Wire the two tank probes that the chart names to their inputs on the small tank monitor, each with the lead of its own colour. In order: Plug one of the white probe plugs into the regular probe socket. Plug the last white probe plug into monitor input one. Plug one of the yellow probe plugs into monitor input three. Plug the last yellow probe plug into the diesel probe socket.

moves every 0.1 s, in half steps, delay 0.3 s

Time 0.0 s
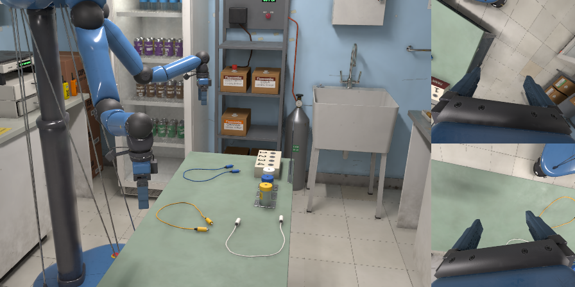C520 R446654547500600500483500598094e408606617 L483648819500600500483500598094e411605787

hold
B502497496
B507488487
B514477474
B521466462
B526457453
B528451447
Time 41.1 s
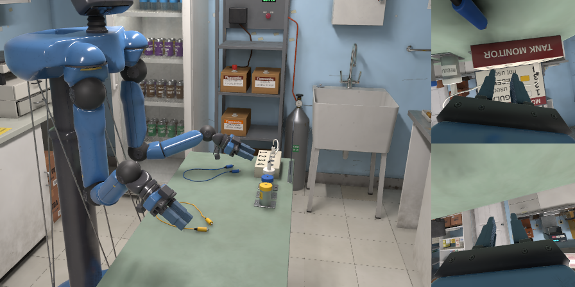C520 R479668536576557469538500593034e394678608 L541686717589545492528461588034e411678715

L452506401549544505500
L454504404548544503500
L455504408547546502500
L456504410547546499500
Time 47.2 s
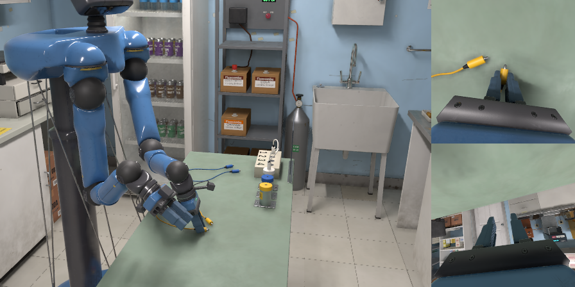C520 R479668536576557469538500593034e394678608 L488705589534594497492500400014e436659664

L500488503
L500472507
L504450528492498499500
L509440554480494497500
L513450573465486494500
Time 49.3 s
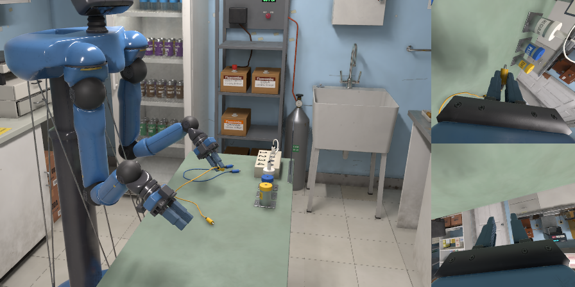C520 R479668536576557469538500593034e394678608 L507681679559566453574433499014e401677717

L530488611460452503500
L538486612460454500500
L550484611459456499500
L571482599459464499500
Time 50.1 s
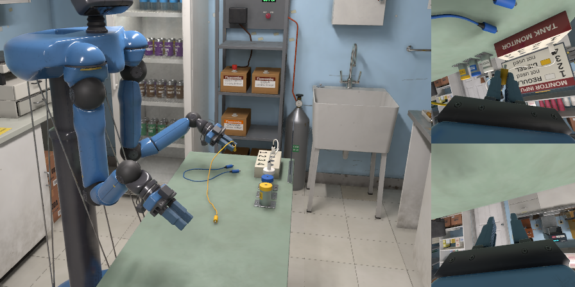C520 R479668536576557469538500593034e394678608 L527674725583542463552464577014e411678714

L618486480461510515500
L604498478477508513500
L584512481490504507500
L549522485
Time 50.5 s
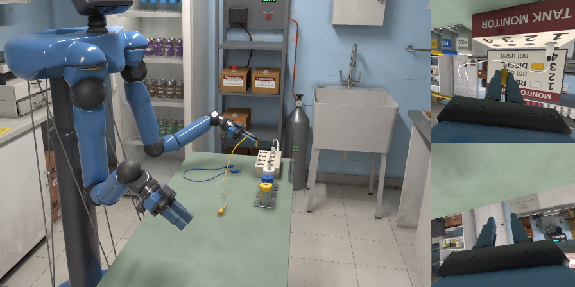C520 R479668536576557469538500593034e394678608 L554670726580533449555495583014e437674725

L518524491
L504516495
hold
hold
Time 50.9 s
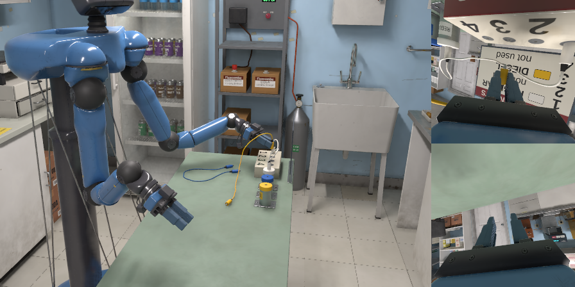C520 R480668536576557469538500593034e394678608 L566674724578533446557500582014e446671728

hold
hold
hold
hold
L500510500
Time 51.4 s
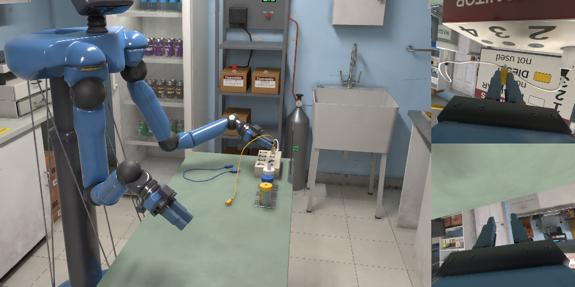C520 R479668536576557469538500593034e394678608 L566675723578533446557500582014e446671727

L500522500
L500530500
L500532500
L499530498
L499524498
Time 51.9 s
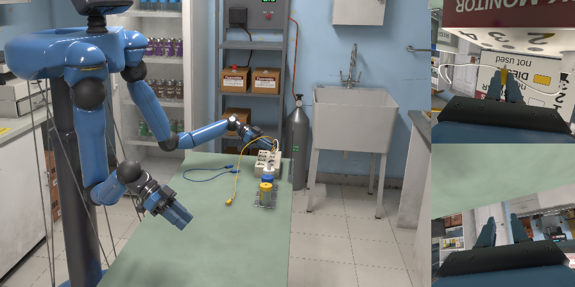C520 R479668536576557469538500593034e394678608 L566678723578533446557500582014e446671727

L498518501
L498514501
L500514500501500502500
L499518498
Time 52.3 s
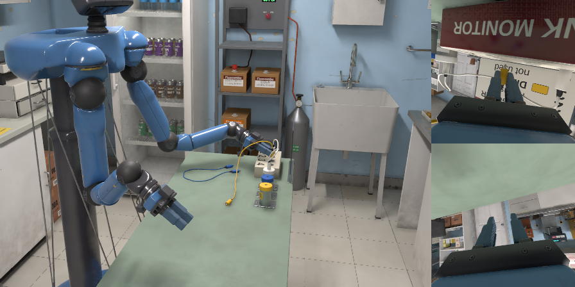C520 R479668536576557469538500593034e394678608 L566685723578533446557500582014e445671727

L497526500502500503500
L497534500502500506500
L498538501503500508500
L497544500503500510500
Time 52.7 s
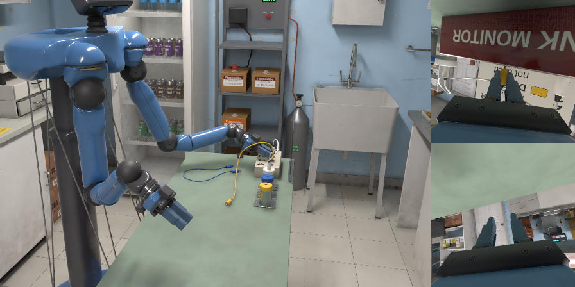C520 R479668536576556469538500593034e394678608 L565686723578532446557499582014e445671727

hold
L499542498504500512500
R507500502 L499542498
hold
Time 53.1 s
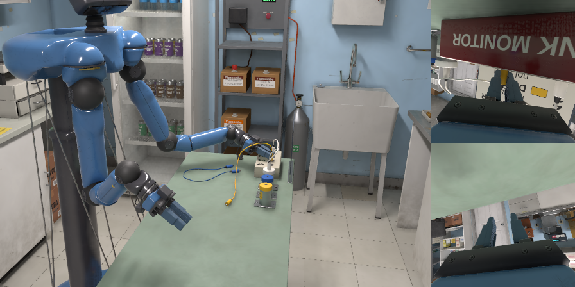C520 R478668536577556469538500593034e394678608 L565687723579531447556499583014e445671727

hold
L497542500
L497544500504500512500
L497548500
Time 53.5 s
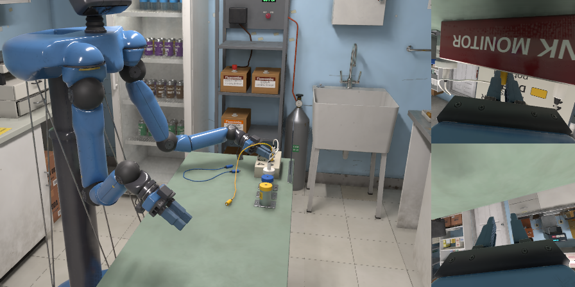C520 R479668536577556469538500593034e394678608 L566687723579532447556499583014e445671727

L497548500
L497548500
hold
hold
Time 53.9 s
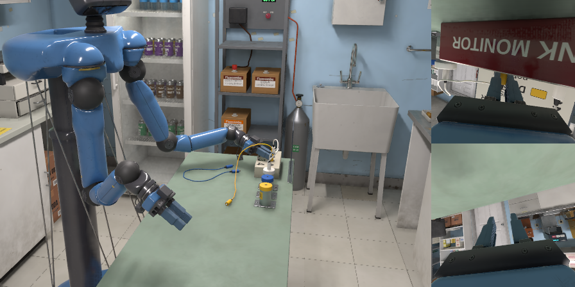C520 R478668536577556469538500593034e394678608 L566688723579532447556499583014e445671727

L497522500502502509500
L500500500499502506500
L500496500498502504500
L500496500500500500500
L497502500503498500500
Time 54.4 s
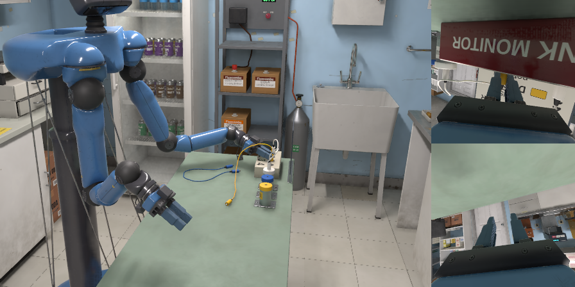C520 R479668536576557469538500593034e394678608 L566688723578533446557500582014e445671727

L497508500
L497510500
hold
hold
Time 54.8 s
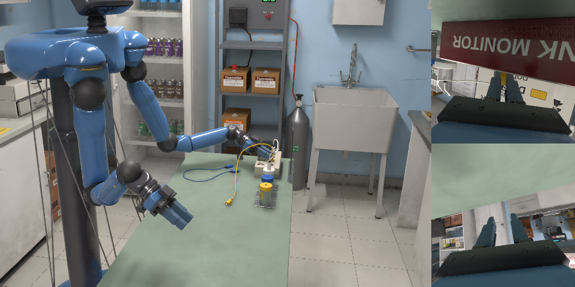C520 R479668536576557469538500593034e394678608 L566688723578533447556499583014e445671727

L498504501500502503520
L500500500
hold
L500500500500500500500
hold
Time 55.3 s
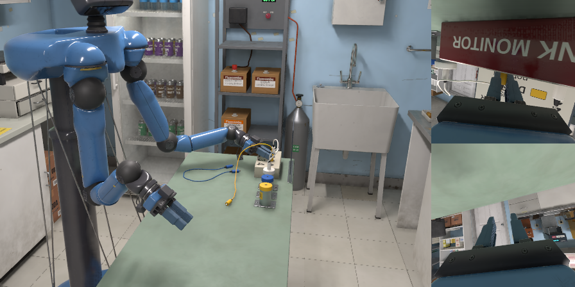C520 R479668536576557469538500593034e394678608 L566688723578533446557500582014e445671727

hold
hold
hold
hold
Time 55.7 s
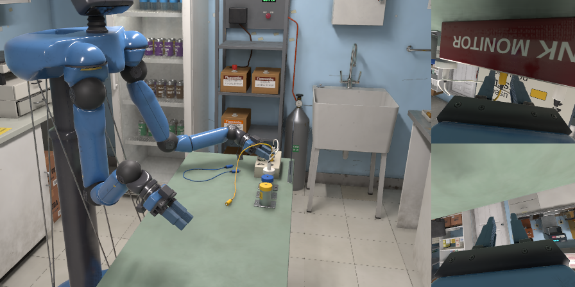C520 R479668536576557469538500593034e394678608 L566688723578533446557500582034e445671727

L486496508
L471488518
L450476533500498500500
L430462546497494500500
L421442548487482500500
L418426538476470501500
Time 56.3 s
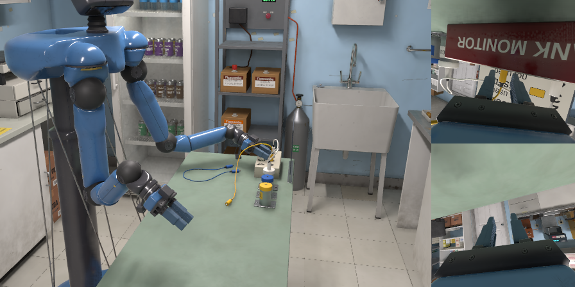C520 R479668536576557469538500593034e394678608 L561686726578533447557500582034e440673727

L416424502466474511500
L416430463459484522500
L426446430453494531500
L436464410451500538500
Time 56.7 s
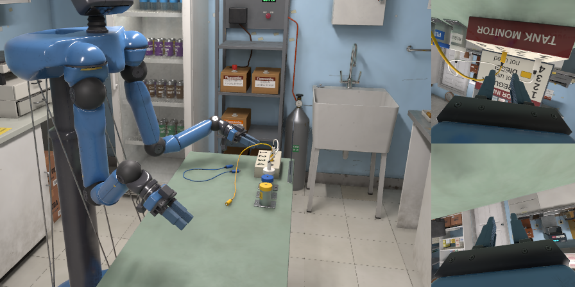C520 R479668536576557469538500593034e394678608 L543673735585529456543512590034e425677722

L447478405453504544500
L457488404455506547500
L466498403459506552500
L474508404463506554500
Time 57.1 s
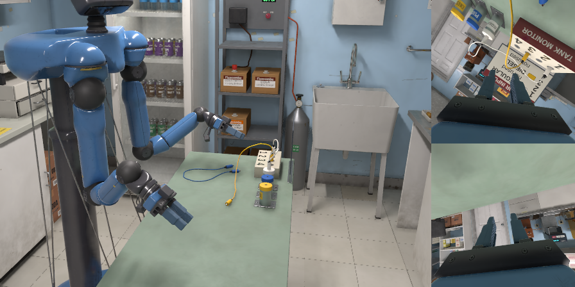C520 R479668536576557469538500593034e394678608 L528662719579533449530551581034e417678717

L483514409467506556500
L489518413472504559500
L492526418477502563500
L494530419482502562500
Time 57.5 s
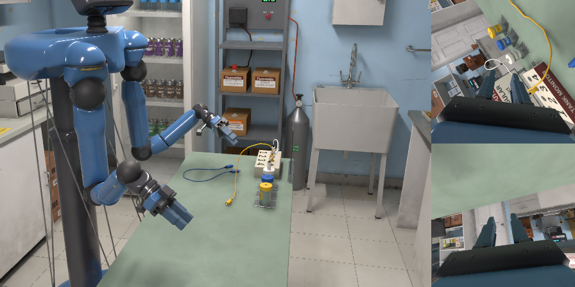C520 R479668536576557469538500593034e394678608 L521663696559546434502582558034e420678717

L494534424487500563500
L495538428490498563500
L498542431496496564500
L497544437502496564500
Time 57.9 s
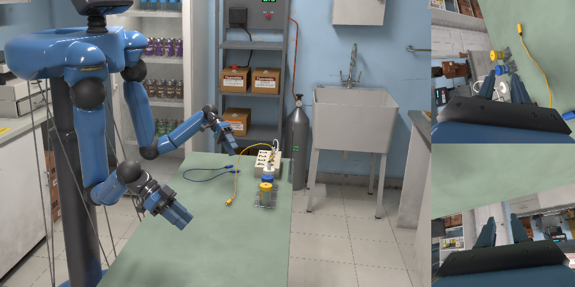C520 R479668536576557469538500593034e394678608 L519669680537557427468582547034e430676716

L499542446507494562500
L499540456512494561500
L498536461515496562500
L499534463515498559500
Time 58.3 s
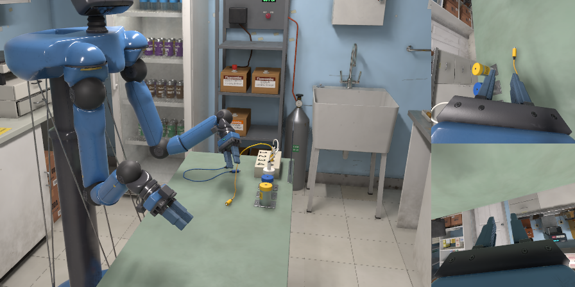C520 R479668536576557469538500593034e394678608 L519679665509567426431557544034e443673713

L496542455515500552500
L494548449513500540500
L493540458507500522500
L492526473502500506500
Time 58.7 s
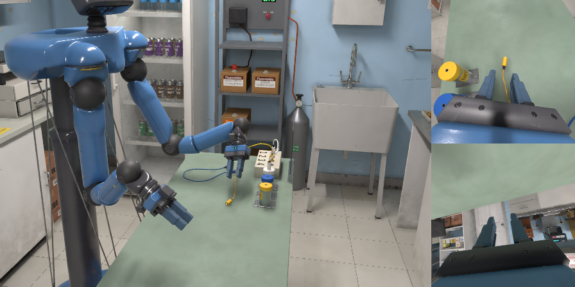C520 R479668536576557469538500593034e394678608 L518687656477572434413515546034e457666707

L496512488
L498504497
hold
hold
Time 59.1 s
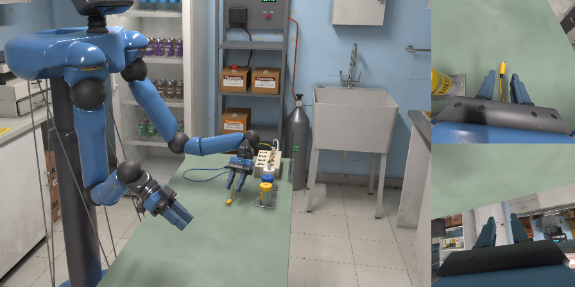C520 R479668536576557469538500593034e394678608 L517695648467571438412500547034e459664703

hold
hold
hold
L496506495
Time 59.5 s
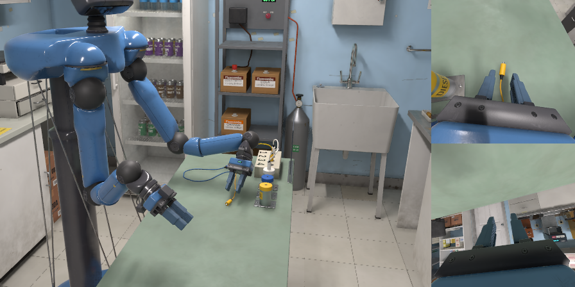C520 R479668536576557469538500593034e394678608 L517695648467571438412500547034e459664704

L494514489
L491524482
L487530477
L487528477
L491522482
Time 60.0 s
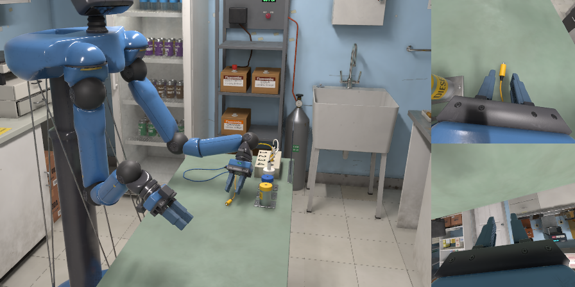C520 R479668536576557469538500593034e394678608 L516697646467571437412500547034e458665703

L494514489
L495508494
L498504497
L499502498
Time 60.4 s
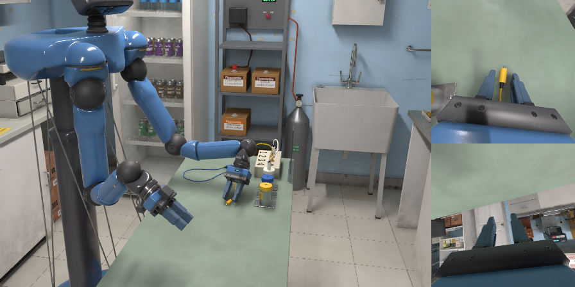C520 R479668536576557469538500593034e394678608 L514703642467571438412500547034e457666702

hold
hold
L499502498500500500466
hold
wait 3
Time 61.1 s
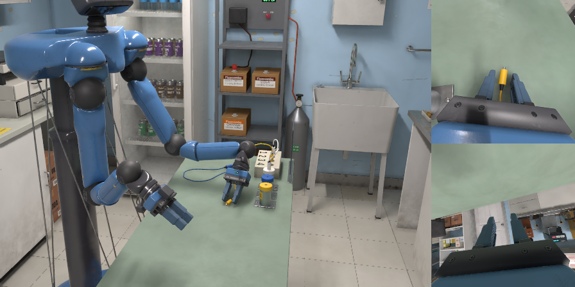C520 R479668536576557469538500593034e394678608 L513704641467571438412500547034e456666701

hold
hold
hold
hold
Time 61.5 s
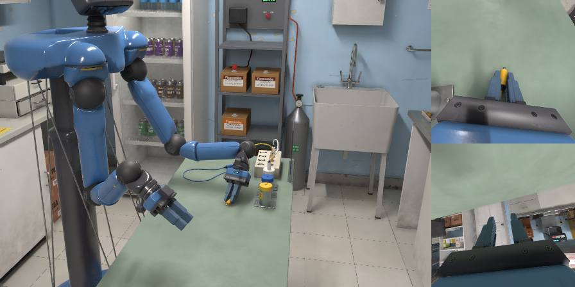C520 R479668536576557469538500593034e394678608 L513704641467571438412500547014e456666701

hold
L500490500
L501476502500500497500
L505462504500502480500
L508458504502504463500
L510464503505506451500
L514468502510508444500
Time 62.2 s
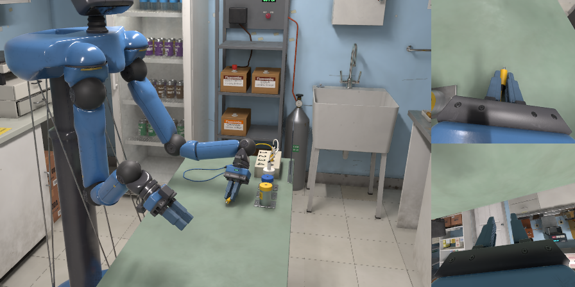C520 R479668536576557469538500593034e394678608 L514699641472573438412506547014e455667702

L520468500515508443500
L526464501519510445500
L530464500525510448500
L533464500528510448500
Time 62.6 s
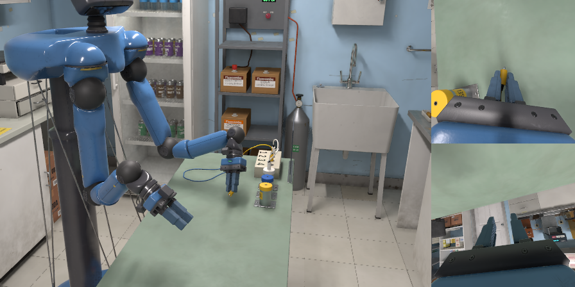C520 R479668536576557469538500593034e394678608 L517691642500583445424536554014e447670702

L534466499531510451500
L534468499535510453500
L536468498539510455500
L539468498541510458500
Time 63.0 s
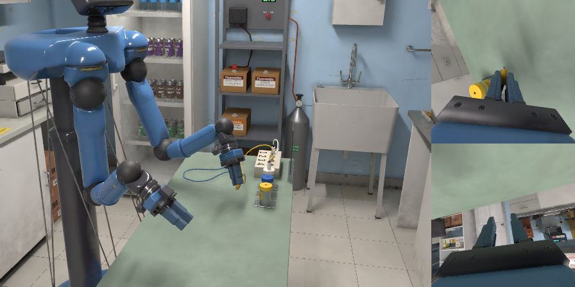C520 R479668536576557469538500593034e394678608 L524684642531587462446549568014e444671698

L542468498545510463500
L544468499549510465500
L544468499550508469500
L544470499552506475500
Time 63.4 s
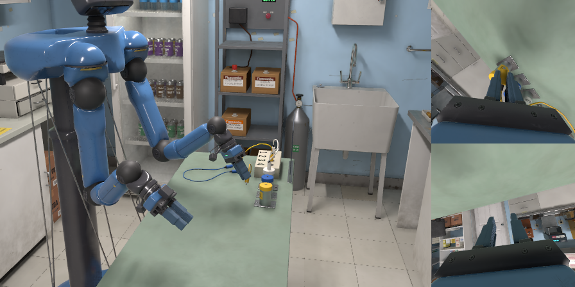C520 R479668536576557469538500593034e394678608 L533676641556582485467538586014e445669691

L552474498545502486500
L554480499535500496500
L537500499520500500500
L516518501
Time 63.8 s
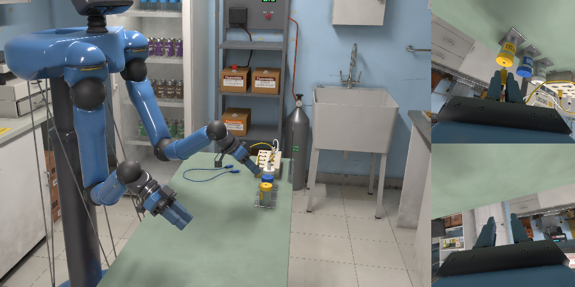C520 R479668536576557469538500593034e394678608 L544670641569571511476509597014e449664682

L501516502
hold
hold
hold
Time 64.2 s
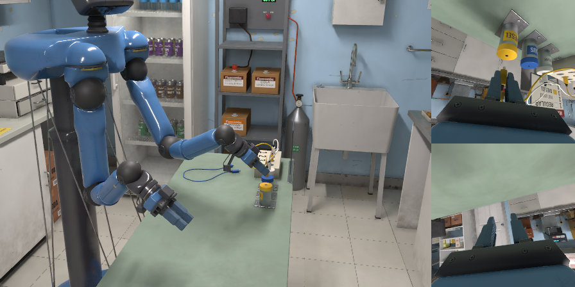C520 R479668536576557469538500593034e394678608 L549672641569570517476500597014e453661680

hold
hold
hold
hold
